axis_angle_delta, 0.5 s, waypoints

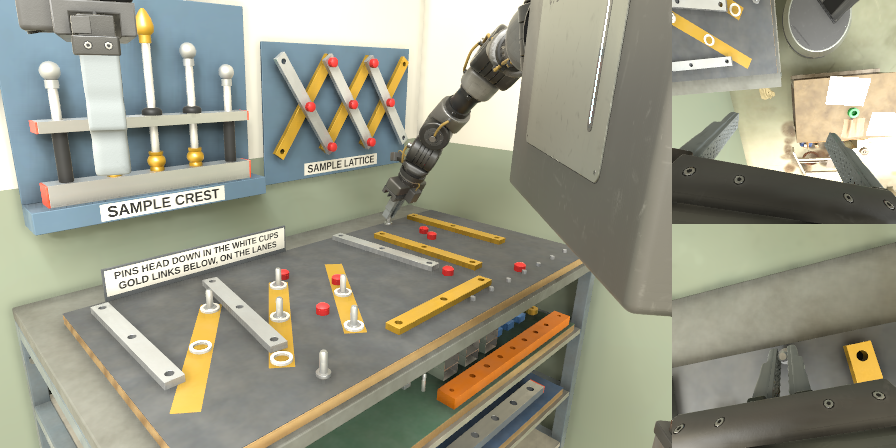R 294 -871 53, 39 -32 -86, -64 -77 0, 11. L 483 108 377, 0 0 -100, -54 84 0, 110. Camera 265 456 433, 13 -95 -30, -99 -14 1

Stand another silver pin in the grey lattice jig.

right position: 1.2 0.7 4.9; rotation: -0.16 0.24 -0.96 0.5; gripper: 0.0
left position: 0.0 0.0 0.0
